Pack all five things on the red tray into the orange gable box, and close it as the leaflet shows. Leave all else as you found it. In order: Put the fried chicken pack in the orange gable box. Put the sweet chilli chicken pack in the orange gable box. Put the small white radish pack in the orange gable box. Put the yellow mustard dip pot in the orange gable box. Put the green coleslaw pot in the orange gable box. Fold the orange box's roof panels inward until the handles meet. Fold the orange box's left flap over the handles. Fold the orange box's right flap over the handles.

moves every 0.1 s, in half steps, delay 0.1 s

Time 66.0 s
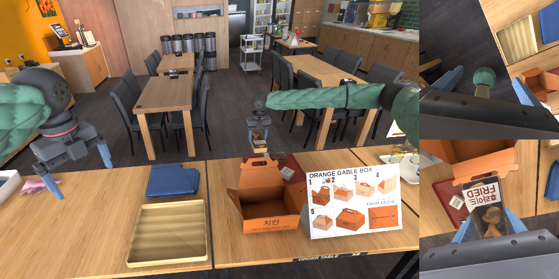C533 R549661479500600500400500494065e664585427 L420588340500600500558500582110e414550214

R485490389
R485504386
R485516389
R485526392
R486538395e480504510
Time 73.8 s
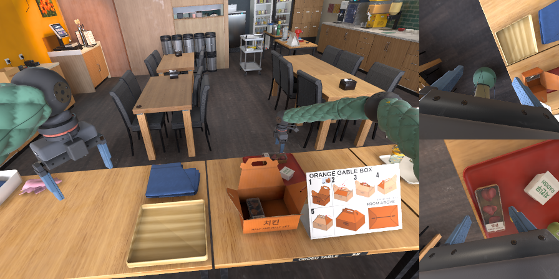C533 R595709527500600500502500400084e655596429 L420588340500600500558500582110e414550213

hold
R494506495500500500506
R488520493
R476540492
R473554493500502500500
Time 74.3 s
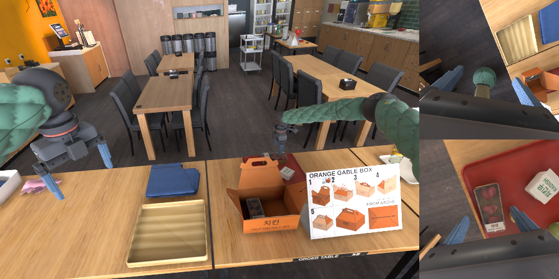C533 R593712527500600500502500400090e653598430 L420588340500600500558500582110e414550213

R475556494
R486550495
R494540495
R501528496e455530504
R501512496e459520505
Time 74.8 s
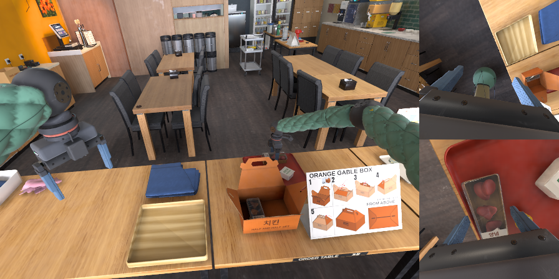C533 R589726526500600499501499400090e644605431 L419589340500600500558500582110e414550214

hold
hold
hold
R501496498500500500473
hold
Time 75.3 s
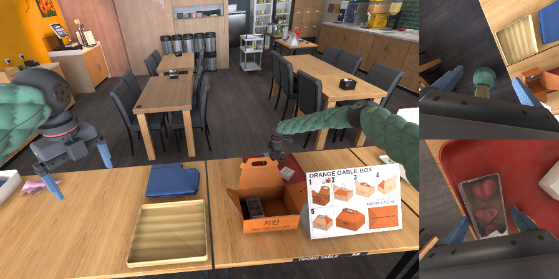C533 R589728526500600500501500400090e643605431 L420588340500600500558500582110e414550213

hold
R501494496
R501490496
R501476496
R501456496
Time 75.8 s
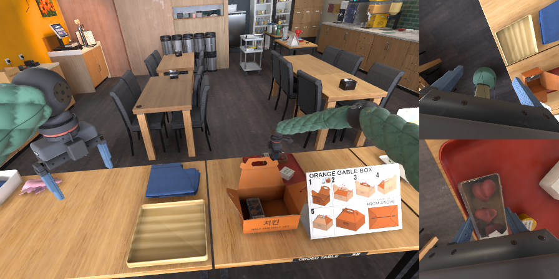C533 R589728526500600499501499400065e643605431 L420589340500600500558500582110e414550213

R500426493
R498398486
R497382478500494500500
R494384468500486500500e535460493
R491388458500476500500e537464490
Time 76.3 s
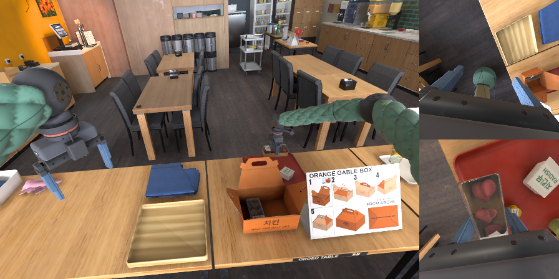C533 R588710524500600500503500400065e654597429 L420588340500600500558500582110e414550213

R489392452500466500500e540472487
R487398443500462500500e541478485
R484404434500462500500e534484488
R482408424499460502500e535488486
R482414417497460500500e534488485
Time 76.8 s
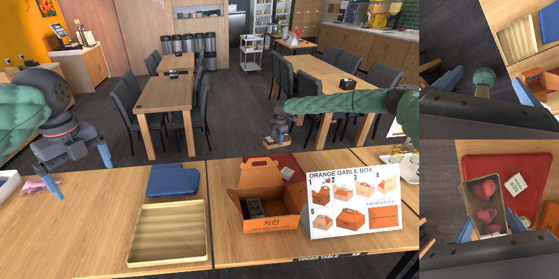C533 R585684512500600501530501405065e670588424 L420589340500600500558500582110e414550213

R481424411498462499500
R477430406500462500500
R477444401500460500500
R476452395497460500500
R474462391497460500500
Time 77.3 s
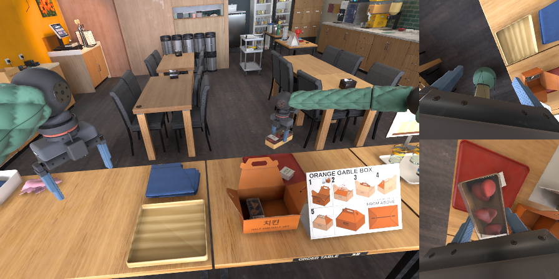C533 R580666490500600501561501421065e683586417 L420588340500600500558500582110e414550214

R473472388497462500500
R475488387500462500500
R473500385500460500500
R473514385498460499500
R475528389497460500500
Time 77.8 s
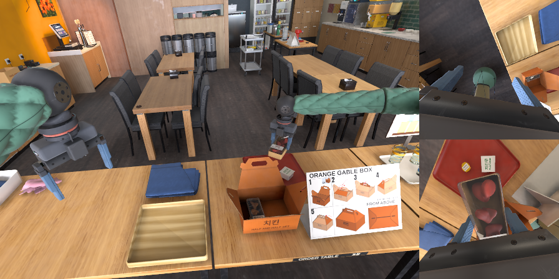C533 R574661462500600501584500446065e690586413 L420588340500600500558500582110e414550214

R476542395499460502500
R478554402500462500500
R479564410500462500500
R480574416498462499500
R483580425497462500500
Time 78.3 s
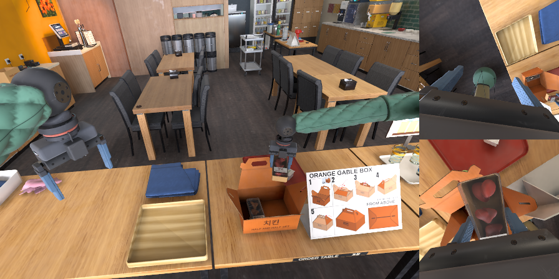C533 R568673437500600501598500478065e689587414 L420588340500600500558500582110e414550214

R486578438499464502500
R491564451500472500500
R494540468500482500500
R499516484500492500500
R500502493
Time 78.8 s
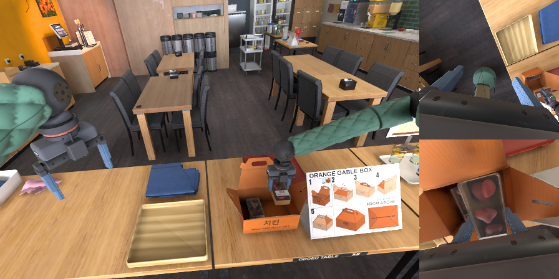C533 R565692423500600500600500505065e682589418 L420589340500600500558500582110e414550214

hold
hold
R501508498
R501524498
R500550497
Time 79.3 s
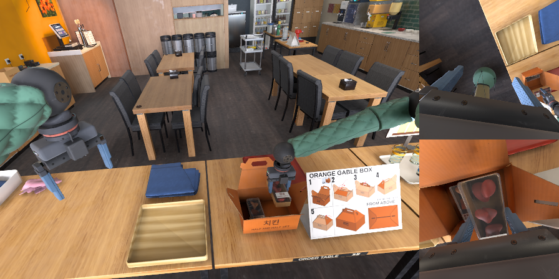C533 R565693422500600500600500506065e682590418 L420588340500600500558500582110e414550214

R500572497
R501586496
R501592496
R501584496
R501574496
